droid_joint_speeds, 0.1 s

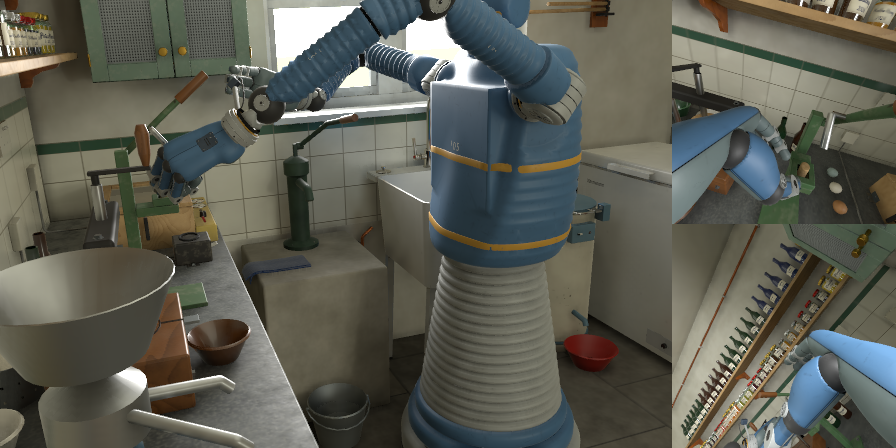R joints 136 70 32 128 118 -36 -125, 654 -208 519, 31 95 7, 91 -32 28, 154, tips 26 -17 196, 37 167 198, 7 168 200, -22 168 194. L joints 127 11 19 78 -42 -2 75, 952 124 309, 26 -63 -73, -91 -42 4, 21, tips 36 -41 198, 37 -106 200, 11 -70 120, -18 -65 107. Torso joints 280. Camera 1000 1573 637, -28 -91 -30, -95 30 -4

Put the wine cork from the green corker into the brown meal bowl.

[0.00, 0.00, 0.00, 0.01, 0.01, 0.00, -0.01, 0.00, 0.000, 0.000, 0.000, 0.000, 0.000, 0.000, 0.000, 0.000, 0.000, 0.000, 0.000, 0.000, -0.10, -0.16, 0.02, -0.18, 0.07, -0.04, 0.04, 0.86, 0.000, 0.000, 0.000, 0.000, 0.000, 0.000, 0.000, 0.000, 0.000, 0.000, 0.000, 0.000, 0.000]
